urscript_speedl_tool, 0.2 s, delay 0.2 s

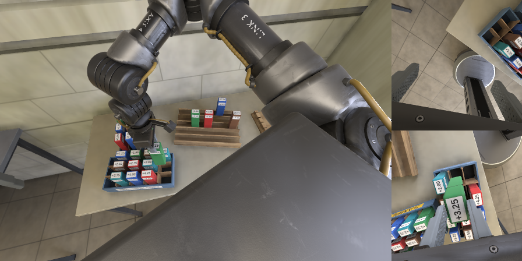R -151 478 247, 2 100 0, 7 0 -100, 31. L -488 383 56, 0 100 0, 82 0 57, 110. Base. Head -35 57. Camera 1620, 0 84 54, 100 0 0

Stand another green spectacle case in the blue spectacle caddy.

speedl(in_tool([-0.011, 0.000, 0.241, 0.00, 0.00, 0.00]), a=5) # right
rq_move(198) # right
speedl(in_tool([0.000, 0.000, 0.000, 0.00, 0.00, 0.00]), a=5) # left
rq_move(0) # left
set_base([0.000, 0.000, 0.00])
set_head([0.00, 0.00])
